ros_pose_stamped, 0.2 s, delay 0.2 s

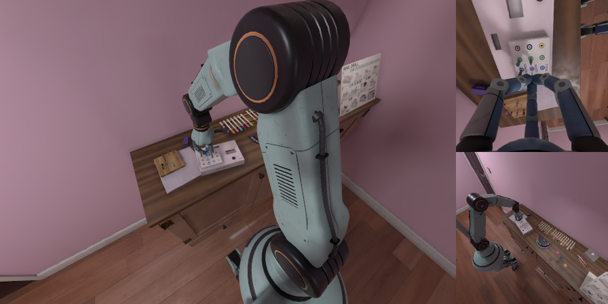R 450 31 111, 1 0 -100, -66 75 -1, 1, tips 0 -9 146, 8 4 146, -6 4 146. Base. Head -31 52. Camera 36 171 645, 53 -32 -78, -52 -85 0
pose: {position: {x: 0.4505, y: 0.0311, z: 0.1115}, orientation: {x: -0.353, y: 0.936, z: -0.002, w: 0.002}}
gripper: {position: 0.0006}
thumb: {thumb_x: 0.0000, thumb_y: -0.0090, thumb_z: 0.1460}
index: {index_x: 0.0075, index_y: 0.0043, index_z: 0.1459}
middle: {middle_x: -0.0063, middle_y: 0.0036, middle_z: 0.1462}
base: {forward: 0.0000, left: 0.0000, turn_left: 0.000}
head: {pan: -0.548, tilt: 0.899}

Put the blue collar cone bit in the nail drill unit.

pose: {position: {x: 0.4511, y: 0.0320, z: 0.1038}, orientation: {x: -0.353, y: 0.936, z: -0.003, w: 0.002}}
gripper: {position: 0.0000}
thumb: {thumb_x: 0.0000, thumb_y: -0.0012, thumb_z: 0.1422}
index: {index_x: -0.0029, index_y: -0.0018, index_z: 0.1400}
middle: {middle_x: 0.0042, middle_y: -0.0025, middle_z: 0.1398}
base: {forward: -0.0001, left: -0.0001, turn_left: 0.000}
